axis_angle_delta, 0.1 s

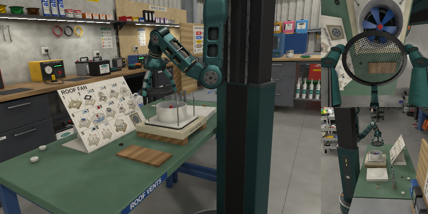R 192 -240 1031, 1 0 -100, 17 99 0, 148, tips 0 -84 152, 73 42 152, -73 42 152. Base. Camera 776 654 1233, -54 -80 -26, -82 57 -6

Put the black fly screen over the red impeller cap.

position: -2.4 -0.4 0.0; rotation: 0.03 0.05 -1.00 5.7; gripper: 13.6; thumb: 0.0 1.5 0.4; index: -2.3 -1.3 0.6; middle: 2.3 -1.3 0.6
base: 0.0 0.0 0.0
